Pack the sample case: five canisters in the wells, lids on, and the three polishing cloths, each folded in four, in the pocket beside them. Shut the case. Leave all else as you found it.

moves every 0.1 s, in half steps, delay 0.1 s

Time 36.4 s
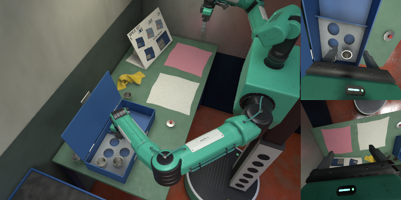C551 R582709563499600500464500407110e660694595 L466775407500600500593500464080e516692332

L553488596
L550486596
L550488596
L551486597
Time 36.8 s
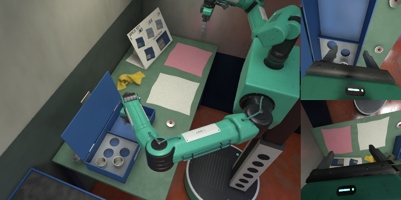C551 R582709563499600500464500407110e660694595 L477773428500600500593500464080e510691343

L551486594e478492579
L551486594
L549486594
L549488594
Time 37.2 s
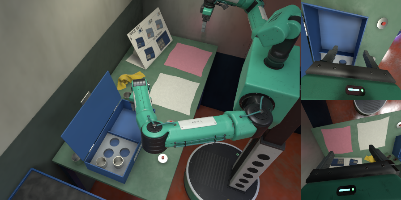C551 R582709563499600500464500407110e660694595 L486770447500600499593500464080e506689360

L550486593
L551486594
L551486594e500496597
L549486594
